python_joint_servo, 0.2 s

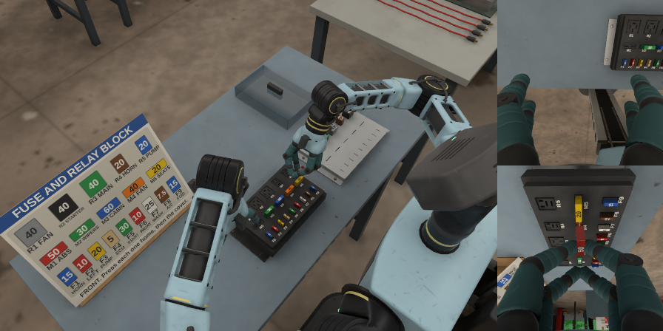R joints 69 53 -62 120 -83 82 64, 410 -92 136, 0 45 -89, -100 1 0, 2, tips 18 -8 131, 19 10 132, -19 5 130, -19 -5 130. L joints 121 57 -92 117 -64 103 -27, 379 202 254, 0 0 -100, 0 -100 0, 112, tips 19 66 131, 19 -66 131, -19 -66 131, -19 66 131. Torso joints 696. Base. Camera 96 441 1026, 39 -42 -82, -75 -66 -2
right.servo_j([1.211, 0.923, -1.074, 2.089, -1.456, 1.428, 1.122])
right.gripper.move(0.002)
right.move_thumb(0.018, -0.008, 0.131)
right.move_index(0.019, 0.010, 0.132)
right.move_middle(-0.019, 0.005, 0.130)
right.move_ring(-0.019, -0.005, 0.130)
left.servo_j([2.118, 0.993, -1.612, 2.037, -1.111, 1.803, -0.478])
left.gripper.move(0.112)
left.move_thumb(0.019, 0.066, 0.131)
left.move_index(0.019, -0.066, 0.131)
left.move_middle(-0.019, -0.066, 0.131)
left.move_ring(-0.019, 0.066, 0.131)
torso.move(0.696)
base.move(0.000, 0.000, 0.000)

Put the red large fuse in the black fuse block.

right.servo_j([1.258, 0.695, -1.139, 2.018, -1.557, 1.418, 1.271])
right.gripper.move(0.000)
right.move_thumb(0.018, 0.017, 0.115)
right.move_index(0.019, -0.029, 0.104)
right.move_middle(-0.019, -0.027, 0.105)
right.move_ring(-0.019, 0.027, 0.105)
left.servo_j([2.118, 0.994, -1.612, 2.038, -1.110, 1.803, -0.478])
